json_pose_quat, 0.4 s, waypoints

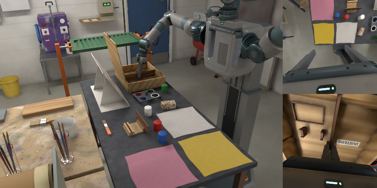R 370 -583 40, 24 -2 -97, 11 99 0, 6. L 369 272 441, 0 0 -100, 0 -100 0, 128. Base. Camera 1091 976 791, -38 -80 -47, -89 45 -4
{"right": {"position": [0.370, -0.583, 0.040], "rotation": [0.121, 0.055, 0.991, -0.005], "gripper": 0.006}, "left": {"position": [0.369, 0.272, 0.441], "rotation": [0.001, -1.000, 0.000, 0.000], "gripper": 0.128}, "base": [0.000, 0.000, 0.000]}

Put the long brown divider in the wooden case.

{"right": {"position": [0.370, -0.583, 0.035], "rotation": [0.123, 0.054, 0.991, -0.005], "gripper": 0.023}, "left": {"position": [0.370, 0.272, 0.441], "rotation": [0.000, -1.000, 0.000, 0.000]}}
